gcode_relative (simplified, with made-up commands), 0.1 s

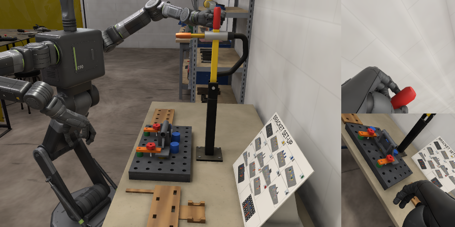R 379 -381 170, 0 0 -100, 64 77 0, 42, tips 15 18 124, 24 75 125, 6 75 125, -10 40 66, -22 39 59. L 698 94 584, 42 -91 0, -91 -42 -4, 10, tips 16 -31 123, 15 -68 126, 6 -43 70, -10 -40 62, -20 -39 56. Base. Camera 1112 -1037 670, -44 81 -39, 88 48 0

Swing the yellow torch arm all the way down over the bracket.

T1 G91 G1 X-0.3 Y0.1 Z0.2
T2 G91 G1 X-14.4 Y-5.8 Z-2.2 A1.4 B-3.3 C0.1 S0.0
T2 M100 (thumb) -0.1 2.5 1.2
T2 M100 (middle) 0.0 0.0 -1.5
T2 M100 (ring) 0.1 0.1 -1.5
